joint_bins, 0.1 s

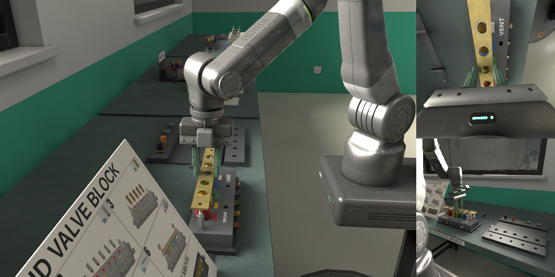R joints -32 33 92 0 55 -57, 487 189 929, 1 0 -100, -100 1 -1, 33. Torso joints 432. Base. Camera 413 902 1316, 9 -91 -40, -100 -9 -1

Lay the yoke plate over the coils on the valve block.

128 129 128 128 127 128 0 128 128 128 128
